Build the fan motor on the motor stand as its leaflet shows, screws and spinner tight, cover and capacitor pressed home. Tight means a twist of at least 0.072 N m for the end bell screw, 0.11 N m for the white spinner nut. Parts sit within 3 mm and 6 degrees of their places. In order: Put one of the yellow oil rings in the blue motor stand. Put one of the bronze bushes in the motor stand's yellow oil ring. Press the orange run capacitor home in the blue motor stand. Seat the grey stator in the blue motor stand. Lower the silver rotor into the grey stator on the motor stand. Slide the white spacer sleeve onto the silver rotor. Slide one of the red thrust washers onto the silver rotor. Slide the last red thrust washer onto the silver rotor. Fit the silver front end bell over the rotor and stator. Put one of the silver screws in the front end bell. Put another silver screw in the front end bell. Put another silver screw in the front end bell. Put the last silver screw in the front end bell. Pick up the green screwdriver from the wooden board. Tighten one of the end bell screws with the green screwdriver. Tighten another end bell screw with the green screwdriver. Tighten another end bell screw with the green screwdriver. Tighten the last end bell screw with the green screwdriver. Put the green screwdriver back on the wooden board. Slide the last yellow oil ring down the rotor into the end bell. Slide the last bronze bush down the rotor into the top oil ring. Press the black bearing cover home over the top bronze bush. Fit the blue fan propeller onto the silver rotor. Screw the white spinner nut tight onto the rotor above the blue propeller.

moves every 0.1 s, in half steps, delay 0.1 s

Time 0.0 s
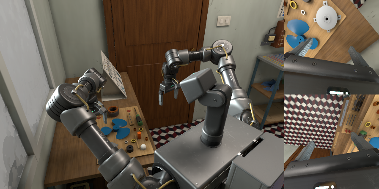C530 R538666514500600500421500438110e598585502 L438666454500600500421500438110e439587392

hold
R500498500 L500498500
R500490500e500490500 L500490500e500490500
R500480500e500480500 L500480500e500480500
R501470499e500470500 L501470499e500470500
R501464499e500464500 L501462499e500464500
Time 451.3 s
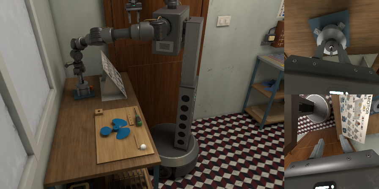C530 R483576636500600500404500473048e520490691 L379679605500600500507500600037e429584578

L500506500
L500510500
L500516500
L500520500
L500526500
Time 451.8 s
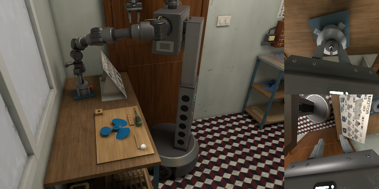C530 R484576636500600500404500473048e520490691 L379679605499600500506500600037e429585579

L500528500
L500520500
L500508500
L500498500
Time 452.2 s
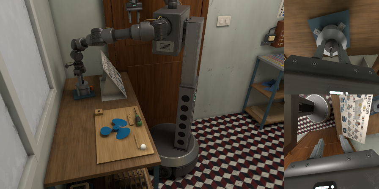C530 R484576636500600500404500473048e519490691 L379680605500600500506500600037e429585579

L500492500
L500490500
hold
hold
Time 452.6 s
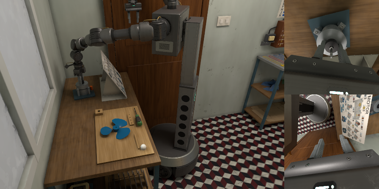C530 R483576636500600500404500473048e520490691 L379680605500600500507500600037e429585578

L503498500
hold
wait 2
L500498500
hold
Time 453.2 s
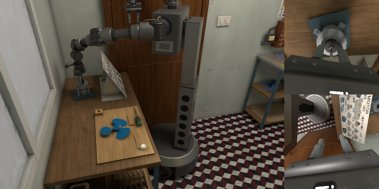C530 R483576636500600500404500473048e520490691 L379680605500600500507500600037e429585578

hold
hold
L500498500500500500510
L500498500500500500508
hold
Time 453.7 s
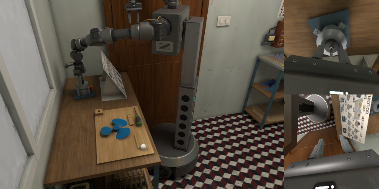C530 R483576636500600500404500473048e520490691 L379680605500600500507500600039e429585578

hold
L503500500
hold
hold
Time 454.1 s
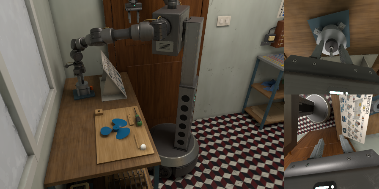C530 R483576636500600500404500473048e520490691 L379680605500600500507500600045e429585578

L500496500
L500476500
L500448497500500500505
L505420490
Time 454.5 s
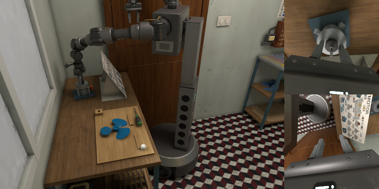C530 R483576636500600500404500473048e520490691 L379677605500600500507500600045e428581576

L515406478500502500500
L533424456500504500500
L547456436500506500500
L556498419499506499500
